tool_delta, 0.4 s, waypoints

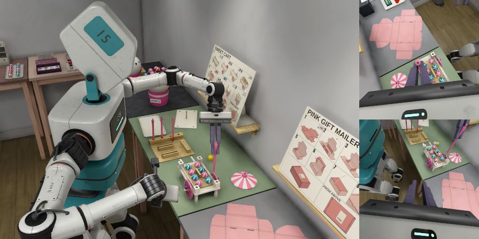R -49 843 858, 9 76 64, 99 0 -14, 20. L 157 830 1113, 1 87 -50, -100 -1 -3, 8. Base. Camera 1054, 0 52 85, 100 -1 0

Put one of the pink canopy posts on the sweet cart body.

R500500500500500500500 L523489532501501500492 B500500500
